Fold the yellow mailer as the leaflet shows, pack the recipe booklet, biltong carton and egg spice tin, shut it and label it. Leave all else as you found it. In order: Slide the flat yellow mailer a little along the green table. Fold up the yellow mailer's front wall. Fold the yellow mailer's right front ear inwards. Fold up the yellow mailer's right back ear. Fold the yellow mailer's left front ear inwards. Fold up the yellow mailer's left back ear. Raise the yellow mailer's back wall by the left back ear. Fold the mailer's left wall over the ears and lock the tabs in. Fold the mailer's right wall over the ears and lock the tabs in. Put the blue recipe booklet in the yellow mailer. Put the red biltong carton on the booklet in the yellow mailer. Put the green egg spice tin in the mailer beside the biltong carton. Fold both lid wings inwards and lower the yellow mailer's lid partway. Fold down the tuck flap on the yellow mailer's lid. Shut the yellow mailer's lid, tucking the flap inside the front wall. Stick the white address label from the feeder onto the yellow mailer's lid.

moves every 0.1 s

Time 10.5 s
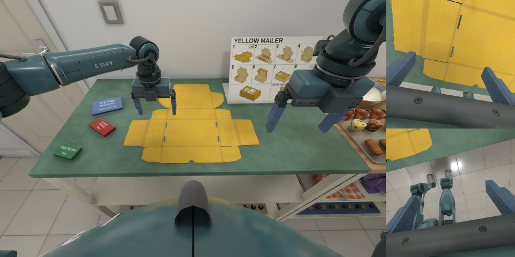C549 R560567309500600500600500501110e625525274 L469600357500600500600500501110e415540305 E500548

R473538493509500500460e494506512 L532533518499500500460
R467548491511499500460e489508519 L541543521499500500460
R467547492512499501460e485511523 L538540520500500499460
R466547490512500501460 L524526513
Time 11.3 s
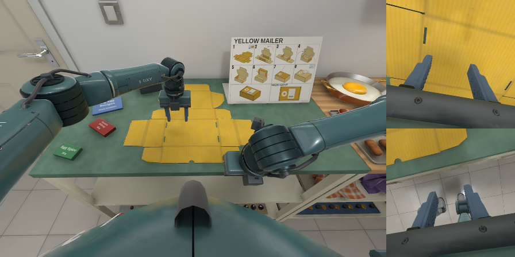C549 R534604302500595530600500501044e607540296 L485618366501600499600499501060e436549310 E500548

R469542492511500501460
R480526495507500500465
R492509499503500500500
hold
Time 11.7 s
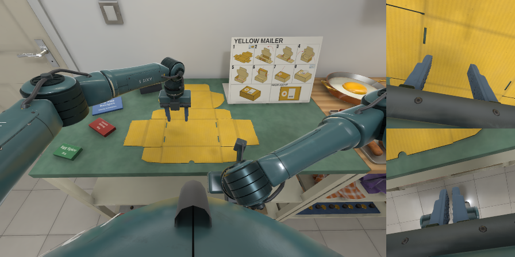C549 R525616300500591541600500501003e594551303 L485617366501600500600499501060e436549310 E500548

R501500500
L499503502
R500502501 L495519513
R500503502 L492535522
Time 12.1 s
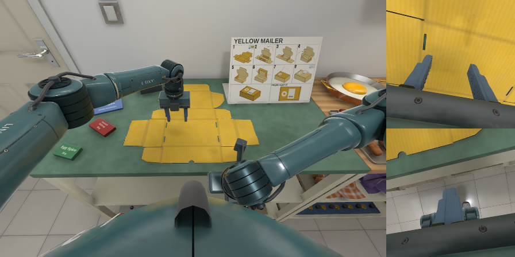C549 R525616300500591541600500501000e594551303 L484622369501600499600499501060e439551310 E500548

R500504502 L494532516
R500504502 L498520506
R500504501 L499516501
R500504502 L499519500
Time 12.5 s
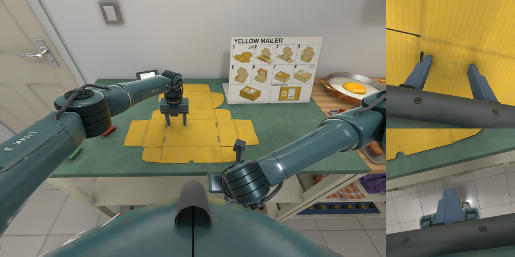C549 R525618301500591540600500501000e594552303 L483631372501600499600499501060e446557309 E500548

R500504502 L500514501
R499505503 L500514499
R499505504 L500514494
R500505504 L500514487
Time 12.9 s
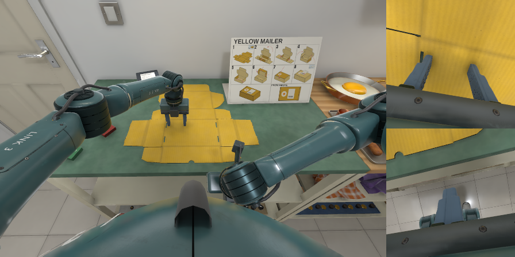C549 R525620302500591541600500501000e594553303 L483631372500600501600500501060e446557310 E500548

R500504503 L500514480499502499500
R499504503 L500514476
R499504503 L500514476497502499500
R500504503 L500514476
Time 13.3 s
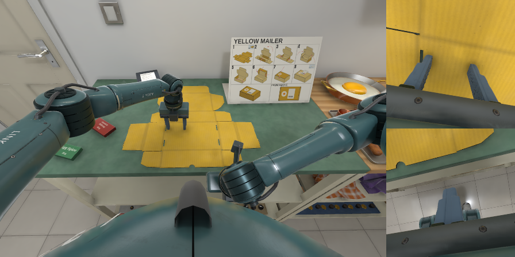C549 R525621303500591541600500501000e594553303 L483631367500600502600500498059e437556309 E500548

R500504502 L500514476497501499500
R500504502 L499514476498502499500
R499504502e499497502 L499514475
R499504503e499499501 L499514475497501500500
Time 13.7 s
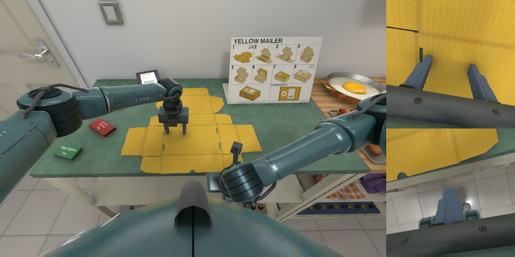C549 R525623304500591540600500501000e594553303 L483631360500600502600500496059e431555308 E500548

R499504503e500501500 L499514476497501500500
R500505502e501502500 L499514477497502500500
R500504502
R500504503 L499514491
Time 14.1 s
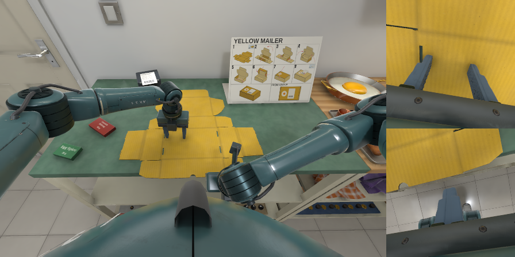C549 R525625304500591540600500501000e593554303 L483631354500600502600500494059e427555308 E500548

hold
hold
hold
R501511501500499500500 L500514497
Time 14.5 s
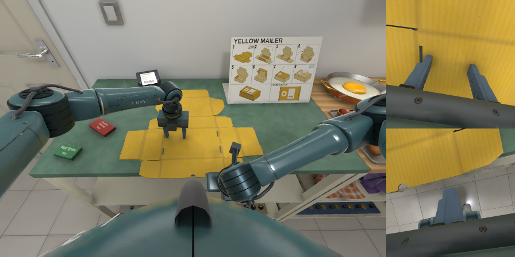C549 R525625305500591541600500501000e593554303 L483631354500600501600500494059e427555308 E500548

R503522503500498500500 L500514499
R504524505500498500500 L500514500
R502519509500498500500
R500513514
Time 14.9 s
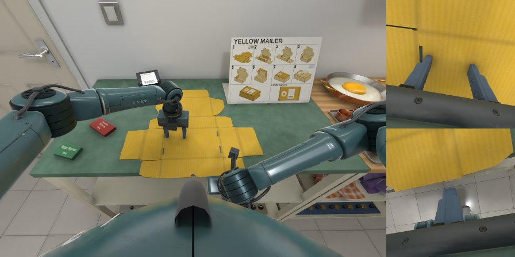C548 R526634308499591541600500504000e594558302 L483631355500600500600500494059e428555308 E500548

R500509517
R500499516
R500490514
R499482510
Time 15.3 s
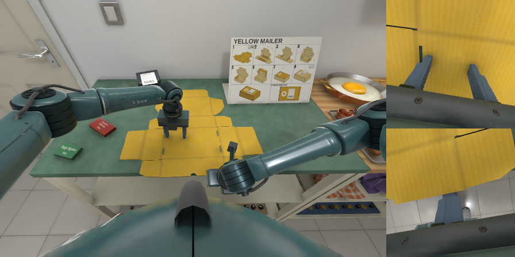C548 R526633312499591540600500504000e595556302 L483631355500600501600500495059e428555308 E500548

R499477509 L500514499
R498475511
R499475515
R498476520
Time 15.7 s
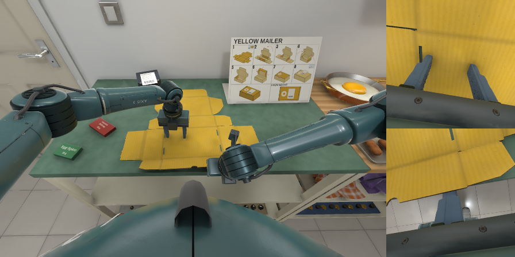C549 R526623316499592540600500504000e596550303 L483631355500600501600500496059e428555308 E500548

R499479524499500500500
R499484528491500499500
R500488532483500499500
R499493535479500499500
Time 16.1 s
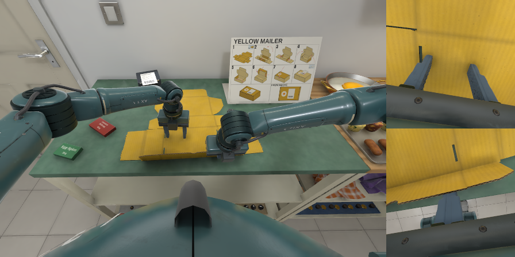C548 R525617324499596528600500504000e597543303 L483631355500600501600500496059e429555308 E500548

R499499534478500499500
R498506533482501499500
R498511531487501500500
R499517525493500500500
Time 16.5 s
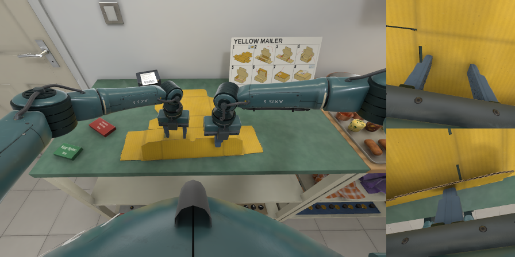C549 R525619338500600501600500504000e590543306 L484631355500600501600500496059e429555308 E500548

R500520521
R499522515
R500524514
R500523510
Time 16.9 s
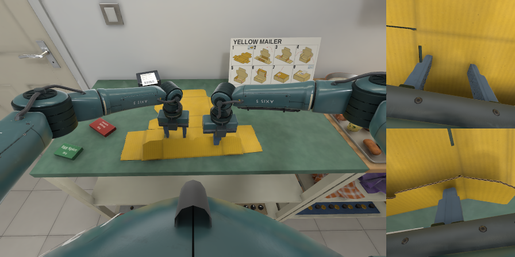C548 R524622342500600500600500504000e586546309 L483631356500600502600500495060e429556309 E500548

R500519508
R501510504
R501500498
R501489487501500500500
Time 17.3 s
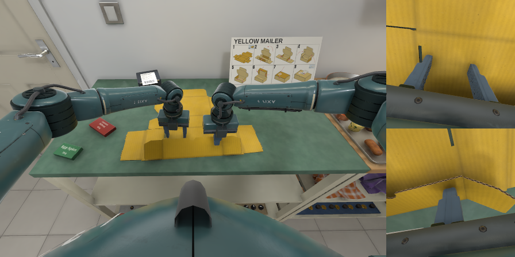C549 R524621341500600500600500504000e587546307 L484631355500600501600500495060e429555308 E500548

R501481476504500500500
R502483467514500500500
R503489462521503501540
R506495463510517502500
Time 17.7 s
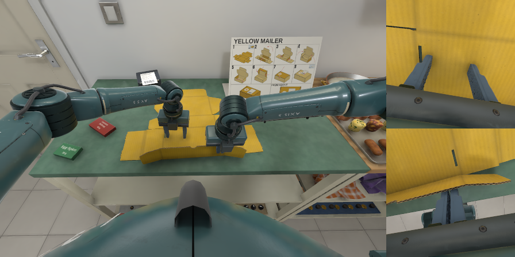C549 R526615326500598521600500501007e595541304 L483631355500600501600500495060e428555308 E500548

R511499469494533504500
R518503475484542504500e517506490
R522505479483544504529e520506487
R522505483489544503500e522505485
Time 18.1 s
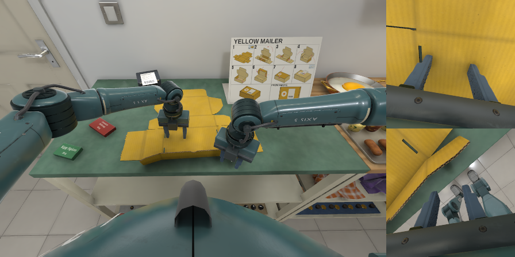C549 R532616317501600504587501451039e602543300 L484631355500600501600500495060e429555308 E500548

R519505486496543502500e520504485
R517505488499543500500
R516505490499543500500
R516505493499544500500
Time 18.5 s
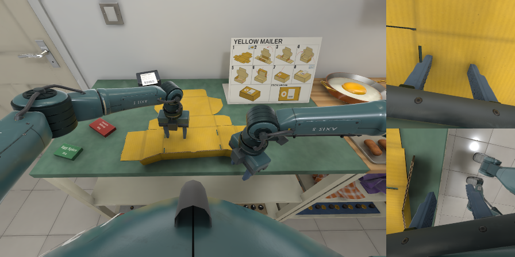C549 R541618310500600500535500406050e610545294 L483631355500600501600500495060e429556308 E500548

R515506496500541500500
R510504499500526499500
hold
hold
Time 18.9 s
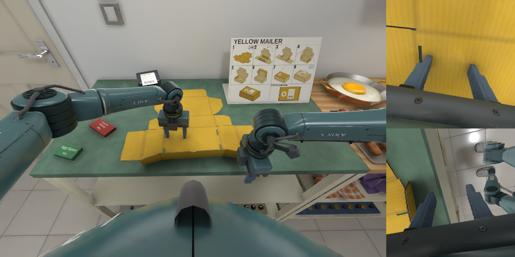C549 R544619309500600500504500400050e614547290 L483631355500600501600500495060e429556308 E500548

hold
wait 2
R499502502
R499502503
hold
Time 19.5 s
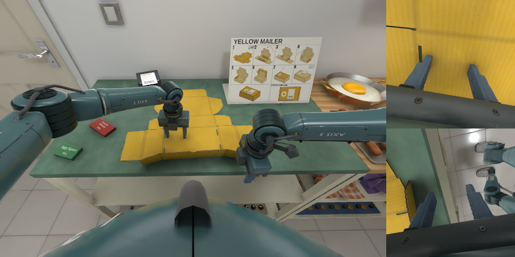C549 R544619310500600500505500400050e613547290 L483631355500600501600500495060e429555308 E500548

hold
hold
R504501522500498500510 L500514499
R507501541500497500530 L500514500
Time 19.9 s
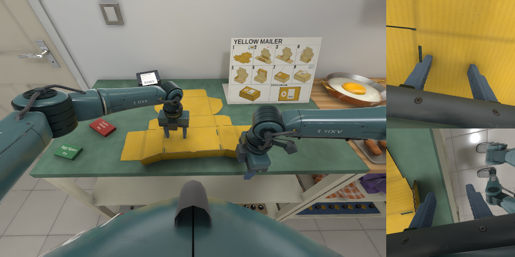C548 R545619315500600500506500400055e613547291 L484631355500600500600500495060e429556309 E500548

R503501543e490496510
R496502535e486497513
R487502532500499500500
R479501531
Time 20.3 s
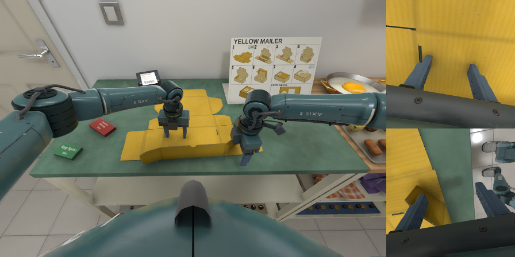C548 R542619329500600500508500400080e607546296 L483631355500600500600500495060e429555308 E500548

R470501525
R464501517
R462501504
R465501494500500500470
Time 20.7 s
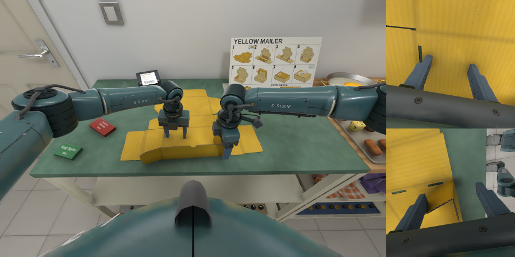C549 R527619333500600500508500400079e595547304 L484631355500600500600500495060e429555308 E500548

R472502492
R479502495500500500460
R488502499500500500460
R494501502500500501460
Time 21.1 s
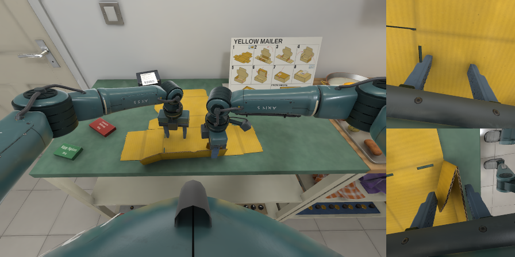C548 R520619331500600500508500400043e588548307 L484631355500600500600500495060e429555308 E500548

R498501503500500501466
hold
hold
R501502502
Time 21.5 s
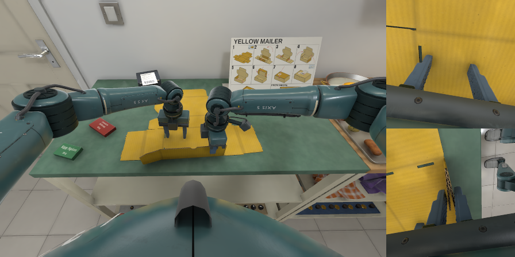C548 R519619332500600501508501400014e588548307 L484631355500600500600500495060e429555309 E500548

hold
R501502502499500500516
hold
hold
hold
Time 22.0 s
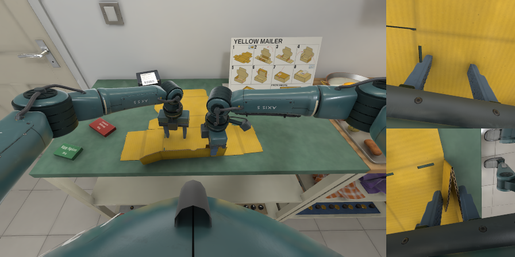C548 R519619332500600500508500400030e588549307 L484631355500600500600500495060e429555308 E500548

R500499501
R500489501
R500476503
R501468506
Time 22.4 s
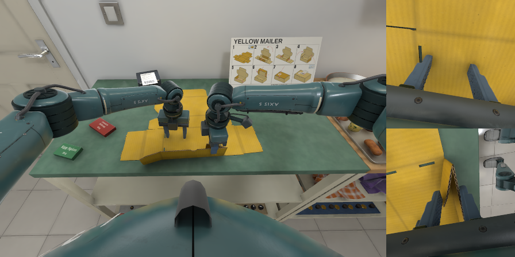C548 R519614331499600500508500400030e589546307 L484631355500600500600500495060e429555308 E500548

R505468510500498499530
R515480518500485499500
R526493527499470500500
R537500538499463500500
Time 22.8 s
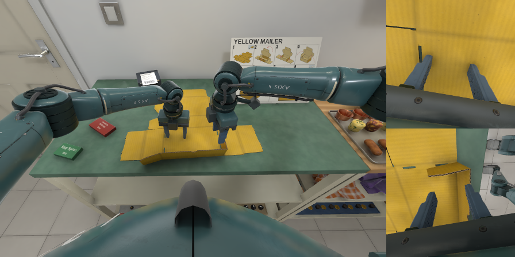C548 R525604338500600500529500404052e592541306 L484631355500600500600500495060e429555309 E500548

R543501547500461500500
R538501549500461500500
R528502548500461500500
R513507544500463501500
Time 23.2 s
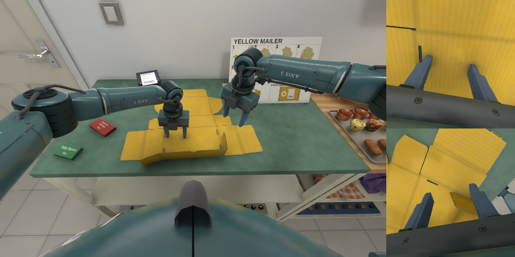C548 R540604357499600500575501434060e593542305 L483631355500600500600500495060e429555308 E500548

R502513541501465502500
R497521538501465503500
R496528537501466503500
R496530532502471503500
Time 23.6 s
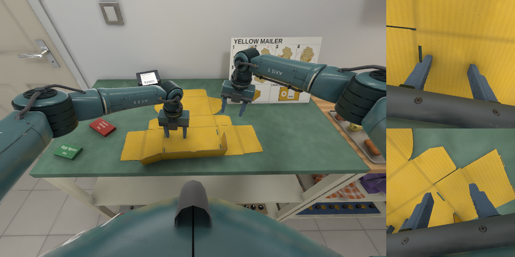C548 R541610370495600500596504471060e582547309 L484631355500600500600500495060e429555308 E500548

R496529527502475503500
R497527524501478502500
R497519517501485501500
R498509508
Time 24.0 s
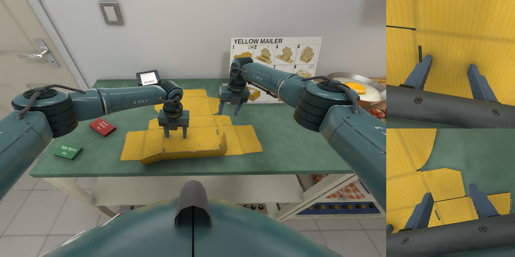C548 R540621380491600499599509505060e566553311 L483631355500600500600500495060e429555308 E500548

hold
hold
hold
hold
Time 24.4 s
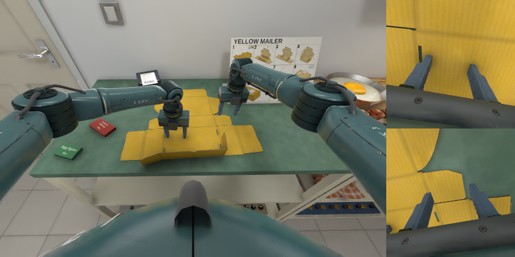C548 R540621381491600500599509508060e566553311 L484631355500600500600500495060e429555308 E500548

R499503502
hold
hold
R500503502
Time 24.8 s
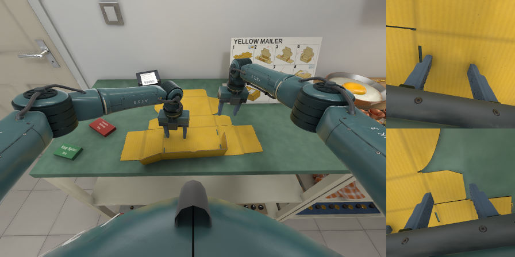C548 R540622381491600500599509508060e565553311 L484631355500600500600500495060e429555309 E500548

hold
hold
R499515499
R498527497
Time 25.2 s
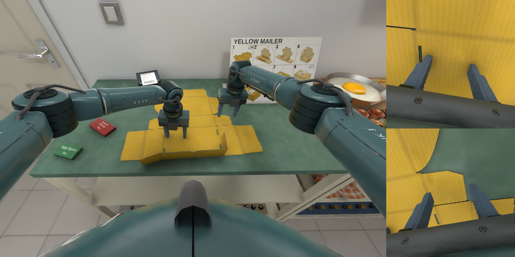C548 R539625380491600500599509508060e565554311 L484631355500600500600500495060e429555309 E500548

R498529498
R499521501
R499512502
hold
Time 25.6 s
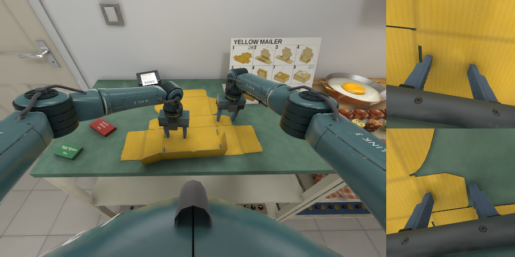C548 R539630381493600500599507507060e561558311 L484631356500600501600500495060e429556309 E500548

hold
R495511501
R491509500
R489506500
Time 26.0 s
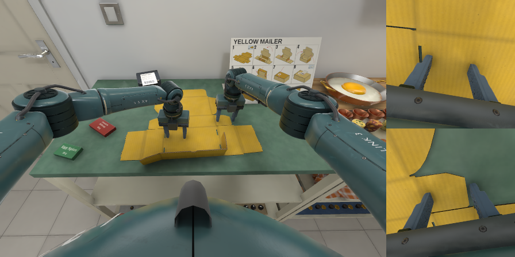C548 R539630380495600500600505507062e560558311 L483631355500600500600500495060e429556309 E500548

R487503500
R488498500 L501514500
R491493500
R490487500
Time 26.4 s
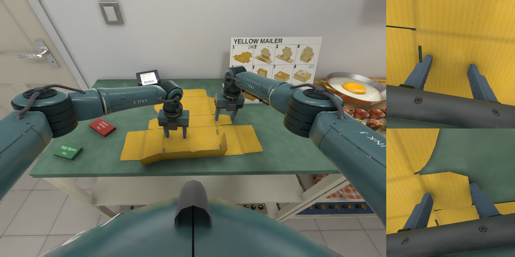C549 R537628380494600500600506507062e562557311 L483631355500600500600500495060e429555308 E500548

R487483500
R483480500
R479480500
R475482499
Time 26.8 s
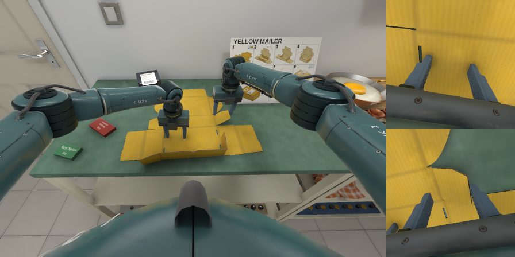C548 R534619380494600500600506507062e564552312 L483631355500600500600500495059e429556309 E500548

R471486499499499503488
R470496499
R468507499499499503481
R466517498500499503500
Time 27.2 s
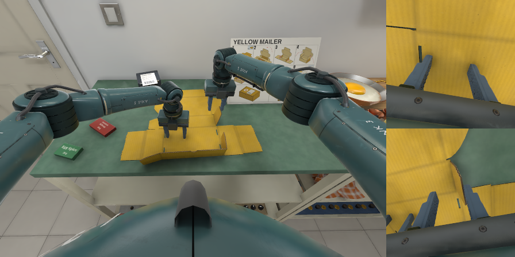C548 R526612380494600500600506507043e559549313 L483631356500600501600500495059e429556309 E500548

R464526498501499504489
R471537499502499504500
R483542500502500502500
R487531501504500502500
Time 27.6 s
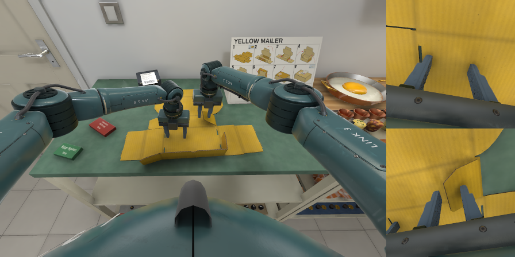C549 R513623378492600503599508508032e551554311 L483631355500600500600500495059e429555308 E500548

R490521501504500501500
R495513502
R499504501 L500510500
R501490499500500501497 L500492500
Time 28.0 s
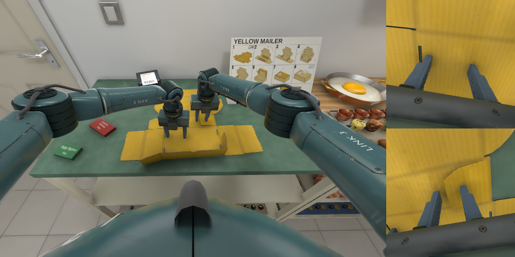C549 R511627377491599506599508508032e551556310 L484631355500600500600500495059e429555308 E500548

R503480495500500500528 L500470499500500499500
R506482485498500498500 L497451493500491499500
R507492474496500495500 L493448483500482500500
R509501467495500494500 L488457475500477501500
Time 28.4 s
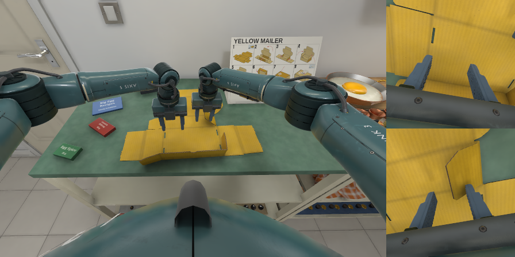C549 R514621369496600503600504508053e561552311 L482612350500600500599500512060e422547308 E500548

R508504465496500494500 L485467468500475500490
R506507467497500497500e523495498 L481480462499470500500
R503512472498500499500e518500497 L477491459499464500500
R501516484 L473497456499460501500
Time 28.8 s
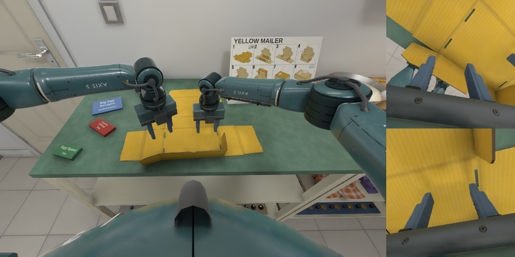C549 R516624357500600500600500508060e571551310 L474605334501600500584499555050e408542302 E500548

R500518494 L472499454499459501500
R500521499 L475499454499459500500
R500522500 L479501456499460500500
R500516500 L485505460499462501500
